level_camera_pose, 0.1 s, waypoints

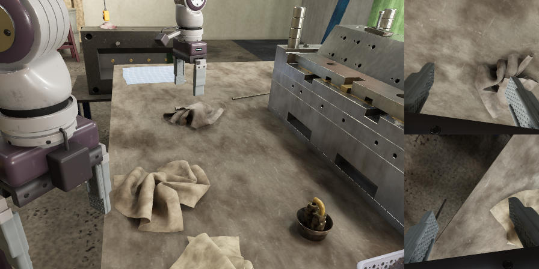R -148 262 259, 0 100 0, 53 0 85, 94. L -27 275 810, 0 100 0, -53 0 85, 94. Camera 1198, 2 47 88, 100 -4 0
R463565315500600500553500585094 L493569453500600500447500585094

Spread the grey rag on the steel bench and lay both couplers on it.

L490570460500600500433500574094
